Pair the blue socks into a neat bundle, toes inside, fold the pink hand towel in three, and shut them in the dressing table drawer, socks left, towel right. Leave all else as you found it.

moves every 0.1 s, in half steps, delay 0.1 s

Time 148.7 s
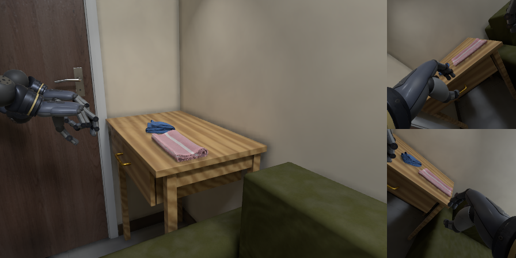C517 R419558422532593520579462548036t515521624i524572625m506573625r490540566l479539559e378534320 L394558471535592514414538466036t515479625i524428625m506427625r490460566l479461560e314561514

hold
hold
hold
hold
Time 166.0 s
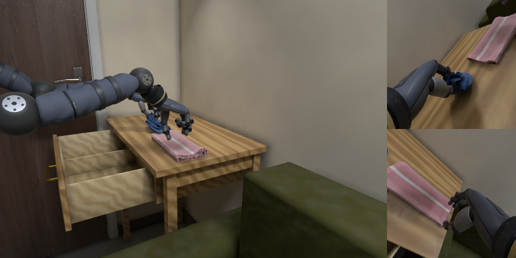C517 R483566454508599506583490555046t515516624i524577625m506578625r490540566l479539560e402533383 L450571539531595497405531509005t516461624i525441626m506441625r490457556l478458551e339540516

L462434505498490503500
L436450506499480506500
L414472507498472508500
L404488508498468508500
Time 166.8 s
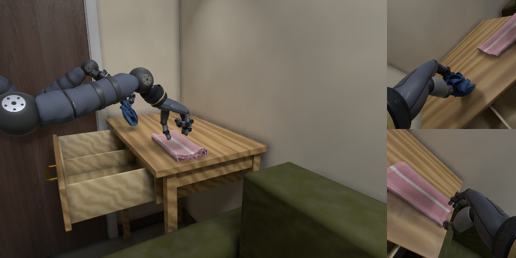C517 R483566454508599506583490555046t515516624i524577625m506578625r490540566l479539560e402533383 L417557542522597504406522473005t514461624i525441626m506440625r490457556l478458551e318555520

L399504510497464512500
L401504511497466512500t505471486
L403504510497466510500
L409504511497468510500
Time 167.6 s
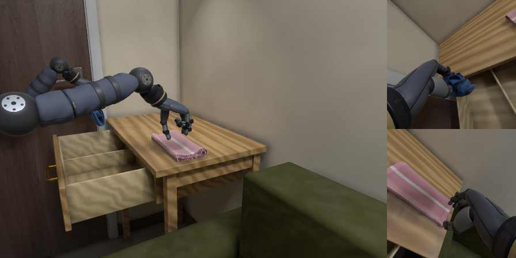C517 R483565454509599506583490555046t515516624i524577625m506578625r490540566l479539560e402533383 L380558545507600507425510435005t513461624i525442626m506440625r490457556l478458551e298565518

hold
L500500500
hold
hold
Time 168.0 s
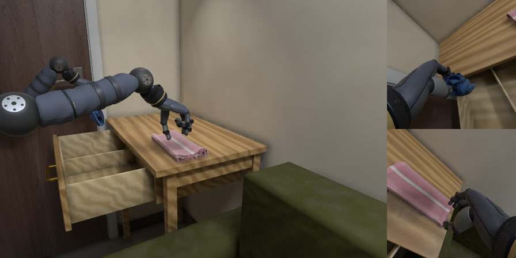C517 R483566454509599506583490555046t515516624i524577625m506578625r490540566l479539560e402533383 L380558545507600507425510435005t513461624i525442626m506440625r490457556l478458551e298565518

L500500500500498500500
hold
Lm499515493
hold
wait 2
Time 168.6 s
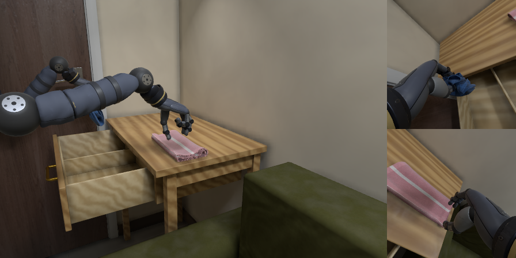C517 R483566454509599506583490555046t515516624i524577625m506578625r490540566l479539560e402533383 L380558545507600507426510434005t512461624i525442626m505441625r490457556l478458551e298565518

hold
L498528499499500502500
L498560499
L497582498498500503500
L497592498496500502500
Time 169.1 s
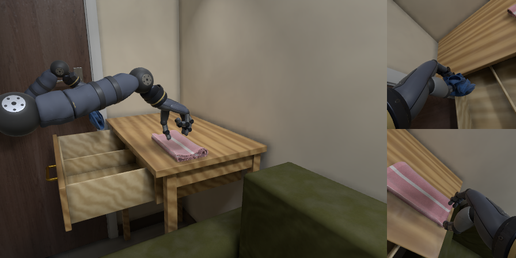C517 R483566454509599506583490555046t515516624i524577625m506578625r490540566l479539560e402533383 L380565545506600506425509434005t512461624i525442626m505441625r490457556l478458551e295566516

L498596496496500502500
L498598496498500503500
L497598498498500503500
L495596497496500502500
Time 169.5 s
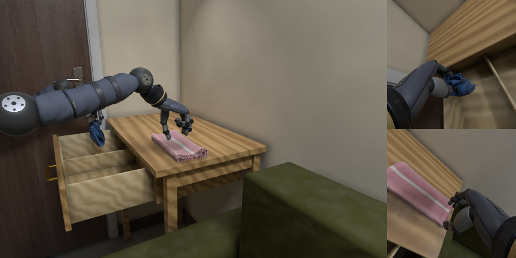C517 R483566454509599506583490555046t515516624i524577625m506578625r490540566l479539560e402533383 L379586545503600504425505434005t512461624i525442626m505441625r490457556l478458551e287571510

L494590494496498502500
L489580491498498503500
L481564484498500503500
L476550478495500504500
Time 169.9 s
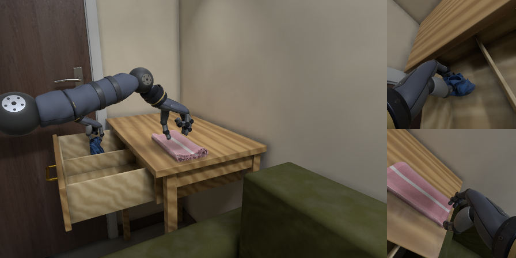C517 R483566454509599506583490555046t515516624i524577625m506578625r490540566l479539560e402533383 L378606543501600501425501433005t512461624i525442626m505441625r490457556l478458551e283573505

L472542476495500504500
L471538474497500505500
L473534475497500505500
L476530478m501514493
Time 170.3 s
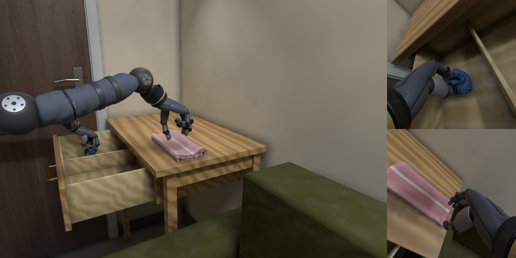C517 R483566454509599506583490555046t515516624i524577625m506578625r490540566l479539560e402533383 L372616538497600498425497434005t512461624i525443626m505441625r490457556l478458551e277574501

L484518488499500502500t505481492i497509496m501508496r500501502l500501501
Lt503501498i498496499m501496499r500501504l501501503
Lt502515500i499486500m500488500r500502508l501502507
Lt502518501i499485500m500487501r500501505l500501504
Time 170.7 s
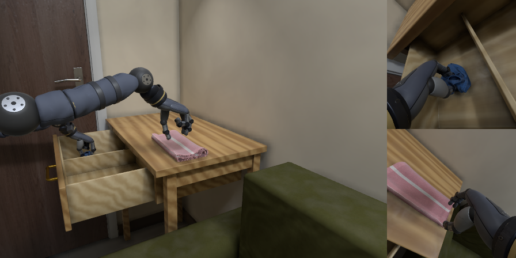C517 R483565454509599506583490555046t515516624i524577625m506578625r490540566l479539560e402533383 L368620535496600497425495434007t513462624i524441625m506440624r490458558l478459552e274575499

Lt501517501i500487500m500489501
Lt500507500i500496500m500496500r500500502l500500502
Lt500501500
Lt500498500i500502500m500501500r500500502
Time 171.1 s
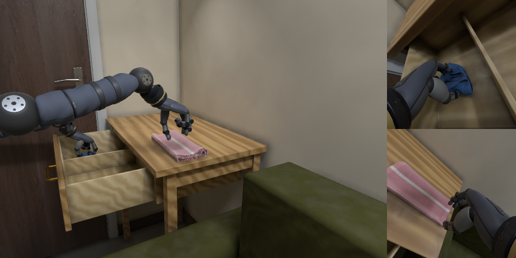C517 R483566454509599506583490555046t515516624i524577625m506578625r490540566l479539560e402533383 L368620535496600497425495434040t515481624i524426625m506426625r490459563l478460557e274575499

Lt500497500i500499500m500500501r500501502l501501502
Lt500493500i500501500m500502500r500501500l501500500
Lt501491499i500503500m500503499r500500497l500500497
Lm500503499l501500497
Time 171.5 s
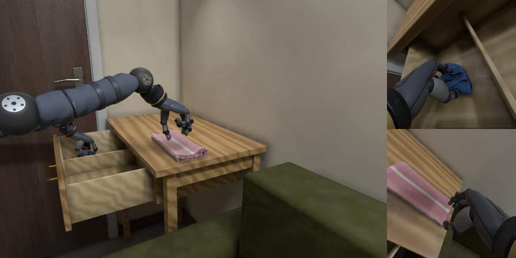C517 R483566454509599506583490555046t515516624i524577625m506578625r490540566l479539560e402533383 L368620535496600497425495434033t515476624i524427625m506428625r490460565l479461559e274575499

Lt500497500i500503500m500502500r500500497l500500497
Lr500500497
Lt499501500m500501500r500499498l500499499
R500502500 L498490496m500501500
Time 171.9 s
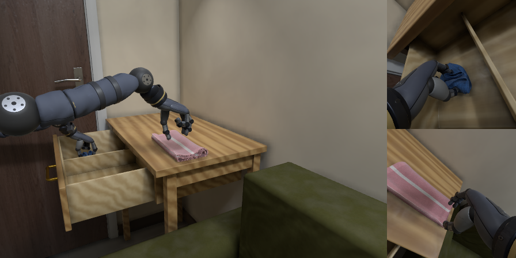C517 R483566454509599506583490555046t515516624i524577625m506578625r490540566l479539560e402533383 L368620535496600497425495434026t515471624i524431625m506430625r490460561l479461555e274575499

R500506500 L492472490t500501500r500500501l500500501
R498508499 L480464483r500500502
R498508499 L469468474r500500502l500501502
R500506500 L467468473t500507500i500497500m500497500r500500502l500500502
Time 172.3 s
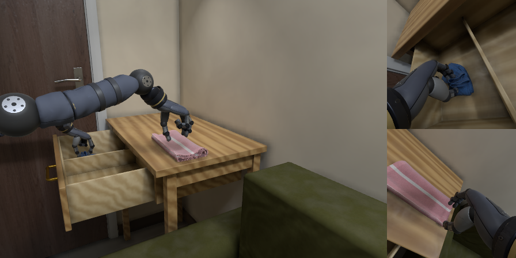C517 R483567454508599506583490555046t515516624i524577625m506578625r490540566l479539560e402533383 L365615532496600497425495434026t515472624i524431625m506431625r490459562l478460556e272574498

R500508500 L474458477r500500502
R500508500 L487440487r500500502l500500502
R500510500 L498418499r500500502
R499510502 L506402506
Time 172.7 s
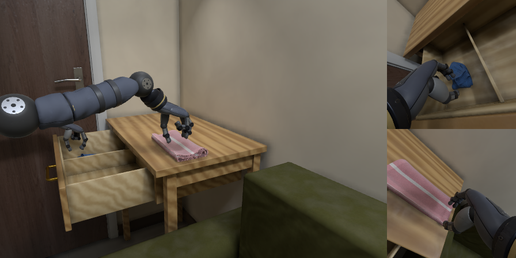C517 R483568454509599506583490555046t515516624i524577625m506578625r490540566l479539560e401534383 L361603528496600497425495433036t515479624i524428625m506428625r490459564l478461558e268574497

R499508502 L506396506r500501501l501500501
R500508500 L509396505
R500508500 L511398504e562488544
R500508500 L532410498500504500500t500505500i500495500m500495500
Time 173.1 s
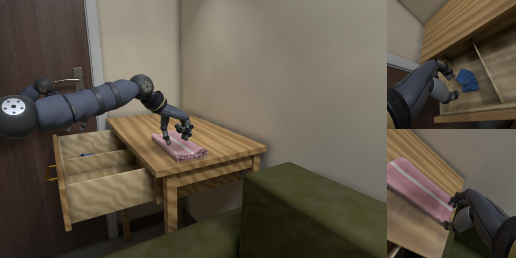C517 R483571454509599506583490555046t515516624i524577625m506578625r490540566l479539560e401534383 L362580530496600497425495433036t515479624i524428625m506428625r490460566l479461559e277573503

R500508500 L564432487499508497500
R501510498 L592458475499510497500
R501510498 L608482467502512497500
R500508500 L617494465503514495500
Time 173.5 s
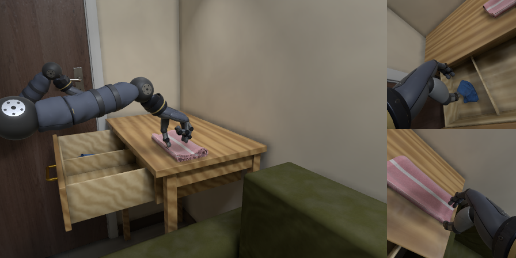C517 R483573454509599506583490555046t515516624i524577625m506578625r490540566l479539560e401535383 L378567526497600498421496438045t515484624i524423625m506423625r490460566l479461559e296570510

R500506500 L617496465503514495500
R500506500 L615496466502514492500e572466508
R500508500 L617498465502514492500e566458523
R500508500 L615500466502512492500e566450523
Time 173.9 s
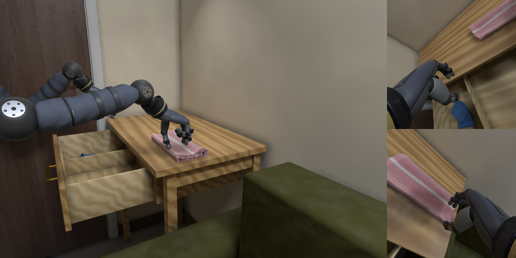C517 R483574454509599506583490555046t515516624i524577625m506578625r490540566l479539560e400536384 L404566519501600500415501447046t515484624i524423625m506423625r490460566l479461559e314564509

R500508500 L617498465502514492500e567440528
R498508499 L615498464501514494500e570432523
R498510499 L615500466501512494500e571432505
R500508500 L615498466502514492500e573438478
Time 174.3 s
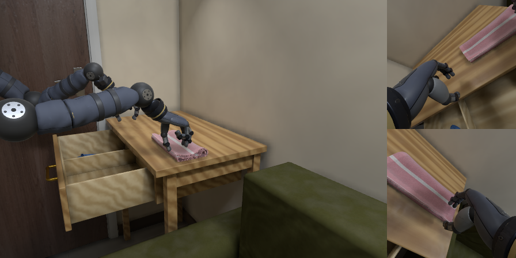C517 R483576454509599506583490555046t515516624i524577625m506578625r490540566l479539560e400536384 L430566511504600502410504456046t515484624i524423625m506423625r490460566l479461559e330550515

R500508500 L613498467502514492500e572442457
R500508500 L600506469501512494500
R500508500 L581520474501510494500
R497508501 L553536481
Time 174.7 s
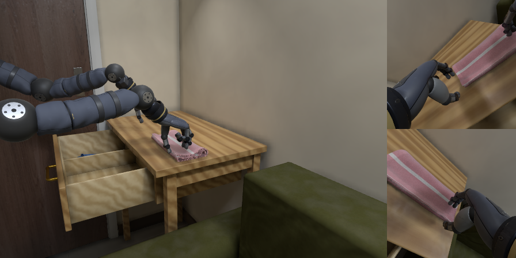C517 R483578454509599506583490555046t515516624i524577625m506578625r490540566l479539560e400537384 L453566505508600503407508465046t515484624i524423625m506423625r490460566l479461559e347536507

R497508501 L527552490499502497500e511486486
R499506502 L511558497499502497500e503496499
R499506502 L503552502e496502502
R500504500 L498538499e496504502
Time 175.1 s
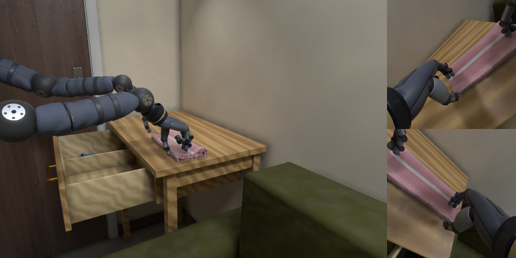C517 R483580454509599506583490555046t515516624i524577625m506578625r490540566l479539560e399537384 L459577503509600503406510467046t515484624i524423625m506423625r490460566l479461559e351531502

hold
hold
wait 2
L500500500
Le499512486
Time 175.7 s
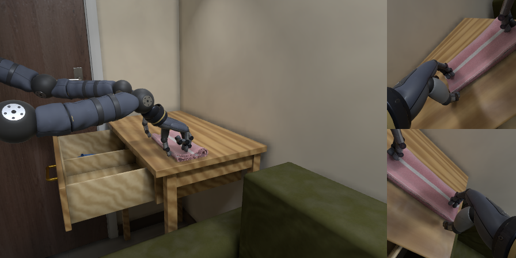C517 R483580454509599506583490555046t515516624i524577625m506578625r490540566l479539560e399537384 L459580503510599503406510467046t515484624i524423625m506423625r490460566l479461559e351532502

Le498518476
Le498516476
L500500500e500514477
Le500512477
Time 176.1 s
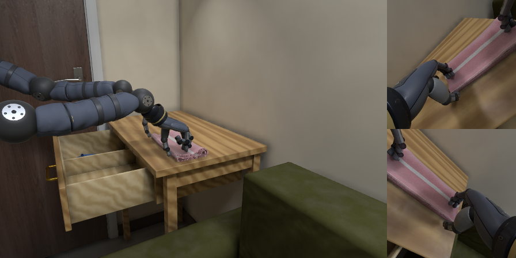C517 R483580454509599506583490555046t515516624i524577625m506578625r490540566l479539560e399537384 L459580503510599503406510467046t515484624i524423625m506423625r490460566l479461559e351535498

hold
hold
hold
R500506500 L500506500
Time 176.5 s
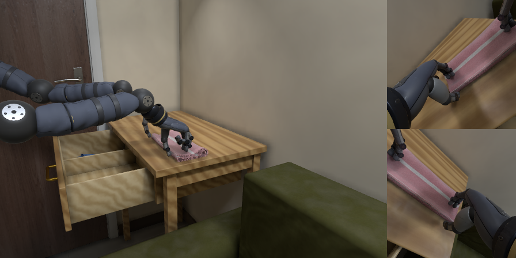C517 R483580454509599506583490555046t515516624i524577625m506578625r490540566l479539560e399537384 L459580503510599503406510467046t515484624i524423625m506423625r490460566l479461559e351536495

R502520497 L502520497
R502528497 L503526495
R501522498 L503518495
R501516498 L499514497t500500501m500499501
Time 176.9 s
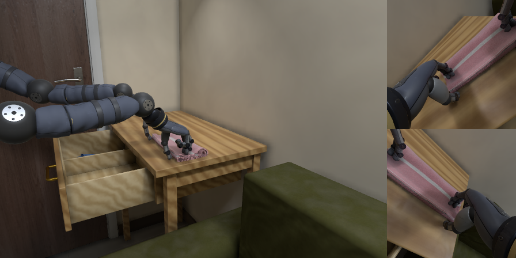C517 R483583454509599506583489555046t515516624i524577625m506577625r490540566l479539560e399538385 L459583503510599503406510467046t515484624i523423625m506423625r490460566l479461559e351536494

R501516498
Rt500506500i500495500m500496501 Lt500495501i500504501m500504501
Li500504500
Ri500495500m500496500 Lt500495500i500505500m500505500
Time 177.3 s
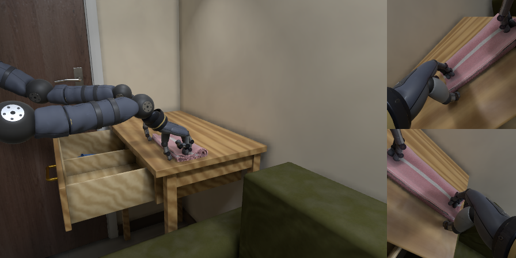C517 R483584454510599507583488555045t515517624i524576625m506577625r490540566l479539560e398538385 L459583502511599504406512467045t515483625i523423625m506423625r490460566l479461559e351536494

Rt500504500i500494500m500495500 L500512500t500494500i500506500m500505500
Rt500503500i500494500m500495500 L498512499m500505500
Rt500503500 Lt500495500i500506500m500505500
Rt500503500i500493499m500495500 L498514499t500495500i500507500m500505500
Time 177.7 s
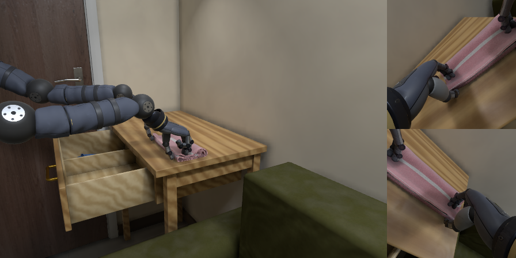C517 R484584454510599507583488555035t515523624i524573626m506573625r490540566l479539560e398538385 L460583502511599504406512467034t515476625i523427626m506427625r490460566l479461559e351536494

Rt500503500i500493499m500495500 Lt500494499i500507499m500505500
Rt500504500 Lt500494499i500508499m500505500
Rt500504500i499494500m500495500 L497516501t500495500i500508499m500505500
Rt500504500 Lm500505500
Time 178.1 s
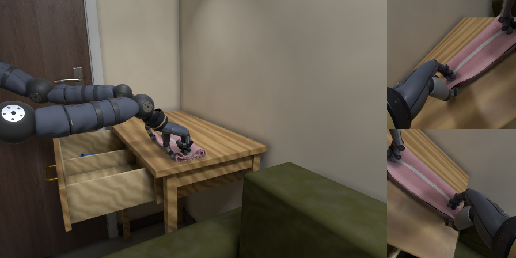C517 R484584454510599507583488555027t515526624i524568625m506570625r490540566l479539560e398538385 L460583502511599504406512467024t515471624i524432626m506431625r490460566l479461559e352536494

Rt500504500i499494500m500495500 Lt499496500i500501500m500505500
Rt500504500i500493499m500495500 Lt499494500m500505500
Rt499504500i500498499m500495500 Lt500493499m500501499
Rt499505500m500495500 L497516501t500493499m500500499
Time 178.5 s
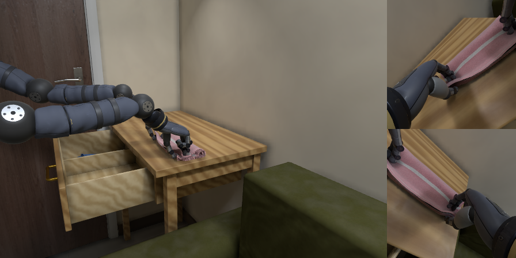C517 R484583454510599507583488555020t516530625i524566626m506566625r490540566l479539560e398538385 L460583502511599504406512467019t515468625i524434626m506434626r490460566l479461559e352536494

Rt499505500m500499500 Lt500493499
Rt500506500
Rt500506499 Lt500494499m500500501
R499516497t499507499m500499500 Lt500494499
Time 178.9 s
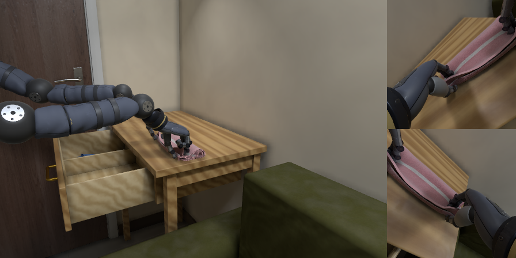C517 R483583454510599507583488555016t516534625i524566625m506566625r490540566l479539560e398538385 L460583502511599504406512467015t515463625i524433626m506433625r490460566l479461559e352536494

Ri499500500m500499500
Rt499506500m500499500 Lt500495500
Rt500506500 L498514503t500494500
Rt500508499m500499500 Lt500494499
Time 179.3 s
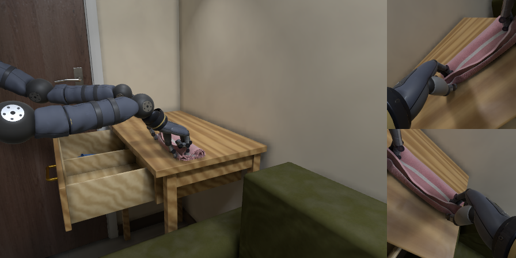C517 R483583454510599507583488555013t515538625i523566625m506566625r490540566l479539560e398538385 L460583502511599504406512467013t515460625i524433626m506432626r490460566l479461559e352536494

L499516502i500504499m500502499
Rt501516493i499492498m500492497r500500498l500501498 Lt501485493i499511497m500508497r500499498l500500499
Rt502527487i499487496m499487495r500500497l500500497 Lt502475488i498516495m499514495r500500497l500500497
Rt503531484i498484495m499484494r500500497 Lt503471484i497518494m499516494
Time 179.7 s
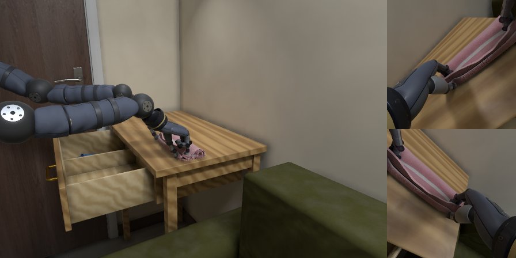C517 R483583454510599507583488555009t516542625i523566625m506567625r490540566l479539559e398538385 L460583502511599504406512467008t516456624i524434626m506433625r490460565l479461559e351536494

Rt503526486r500500497l501500497 Lr500500497l501500497
Rr500500497 Lr500500497
Rr500500497l501501498 Ll500500498
Rr500500497l500501498 Lt504474486r499500497l500500498
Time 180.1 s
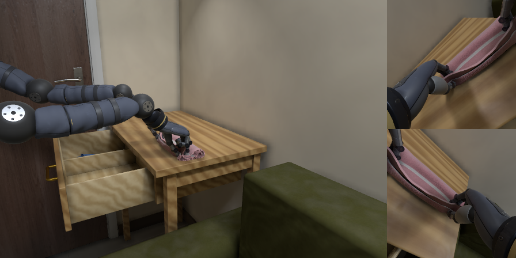C517 R483584454510599507583488555003t516547623i523565625m506564624r490540562l479539555e398538385 L460583502511599503406512467004t515454623i523435625m506435624r491460561l479461556e351536494

Rl500500498 Ll500500498
R500506496r500501497l500500498 L496504502r500499497l500499498
R499482495l500501498 L496480502r500499498l500499498e498496520
R496454495496502502500 L495454501e498488534
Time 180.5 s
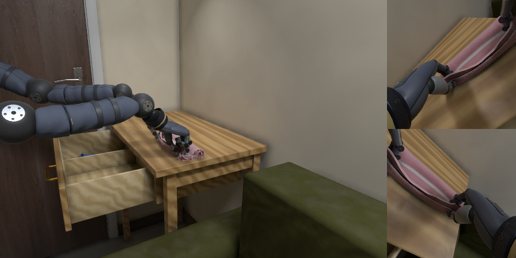C517 R483583454509599507583489555002t516547623i523564625m506564624r490541558l479540553e399538385 L459583502510599503406511467004t515454623i523435625m506435624r490460558l479460553e351536494

R493432496r499501499 L494432499r500499499l500499499e500478539
R489422498499500502500l500501499 L488424497499500502500l500499499e501476538
R482424499r500501499 L481426500r500499499e497484533
R469434505499500502500r500501499 L467438504r499499499e484504535
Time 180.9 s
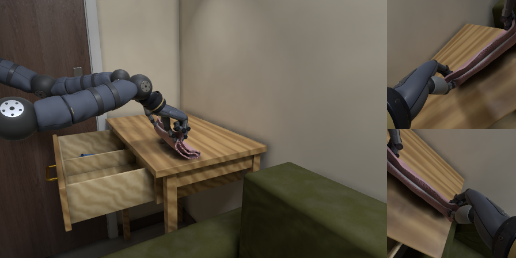C517 R481568453508600505583490554002t516547623i523564625m506563624r490542557l478542551e401535382 L458568502509600503406510467003t515454623i523435625m506436624r490459557l478459551e351532502

R445454509 L444456508499498502500r499499499
R425474516499498502500r500501499 L422474514r500499499
R415488522500496500500 L410488518500498500500
R412498522500496500500 L405496518500496500500r500499500
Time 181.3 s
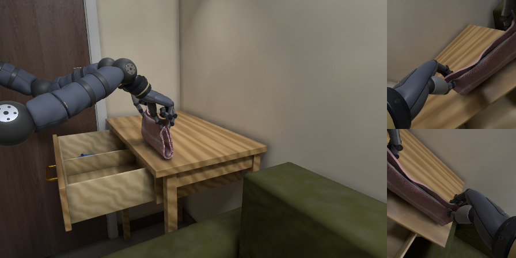C517 R468559456508600505583491555002t516547623i523564625m506563624r490543556l478542551e400537378 L444559504509600503406510466003t515454623i523435625m506436624r490458556l478458551e344537511

R413502521 L405500518
R413500521499496502500 L407502519501498503500e435540531
R412500522 L407502519501496503500
R413506521 L410506518499496502500
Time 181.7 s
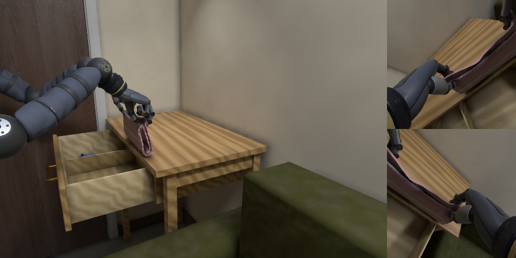C517 R449559460508600505581491557002t516547623i523564625m506563624r490543556l478542551e396543376 L423559507509600504407510464003t515454623i523435625m506436624r490457556l478458551e329547520

R420522517499498502500 L415520517
R436542513499496502500 L431542515498498503500
R463564508498498503500 L460566509
R485578502 L485580502500500504500
